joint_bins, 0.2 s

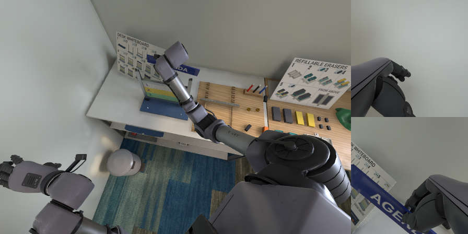R joints 32 9 96 -22 -91 45, 601 -414 349, 21 -5 -98, 59 -79 17, 0, tips 15 40 124, 21 54 125, 5 53 125, -12 42 57, -28 39 52. L joints 9 4 132 149 66 -149, 560 273 397, 65 29 -71, -56 -45 -69, 96, tips 15 12 123, 26 -105 124, 5 -106 125, -16 -106 122, -40 -102 103. Torso joints 579. Base. Camera 202 -41 869, 29 -28 -92, -70 -71 0

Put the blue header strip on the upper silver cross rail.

148 108 114 108 107 117 0 128 128 128 128 128 128 128 128 128 128 128 128 128 128 128 128 129 128 128 128 128 255 128 128 128 128 128 128 128 128 128 128 128 128 128 128 128 128 128 128 128
